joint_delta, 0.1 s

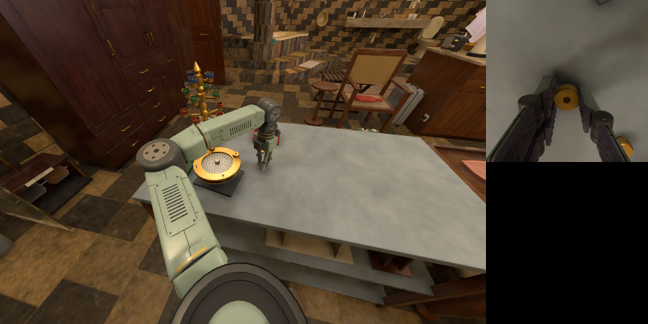R joints -35 95 85 95 85 95 -10, 746 -118 26, 0 0 -100, 78 63 0, 23. Torso joints 591. Base. Head -3 44. Camera 238 -4 525, 72 -4 -69, -5 -100 0

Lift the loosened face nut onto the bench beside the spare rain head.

R500495505499504496504477 B500500500 E500500
